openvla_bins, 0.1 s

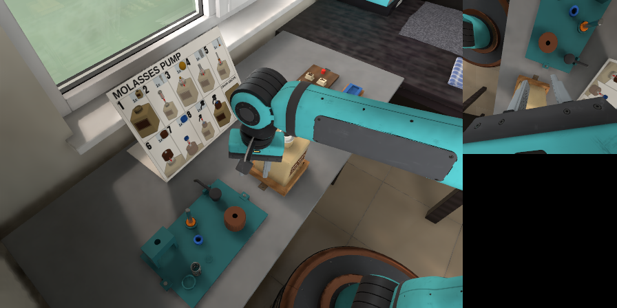R 53 40 664, 1 60 80, -99 -8 7, 44. Camera 725, 0 -61 -79

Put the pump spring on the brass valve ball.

118 142 123 128 128 128 102
